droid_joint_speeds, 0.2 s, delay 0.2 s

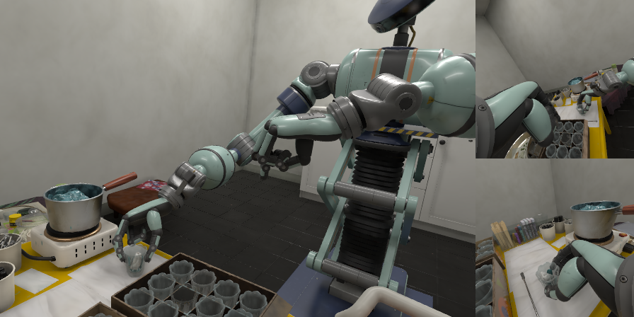R joints 29 32 -25 74 15 -41 86, 705 -349 537, 50 43 -75, 65 -76 1, 30, tips 16 23 124, 23 70 125, 6 65 125, -11 44 55. L joints 88 18 -93 74 103 -29 -7, 648 -95 762, 7 -37 -93, -53 77 -34, 0, tips 21 -44 80, 17 -48 125, 6 -43 74, -10 -40 66. Torso joints 156. Camera 1086 119 896, -83 -51 -22, -54 84 8

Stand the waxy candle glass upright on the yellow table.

[0.00, 0.00, 0.00, 0.00, 0.00, 0.00, 0.00, 0.67, -0.005, -0.006, 0.000, 0.000, 0.011, 0.000, 0.000, 0.011, 0.001, 0.000, 0.000, 0.000, 0.00, 0.00, 0.00, 0.00, 0.00, 0.00, 0.00, 1.00, 0.000, 0.000, 0.000, 0.000, 0.000, 0.000, 0.000, 0.000, 0.000, 0.000, 0.000, 0.000, 0.000]
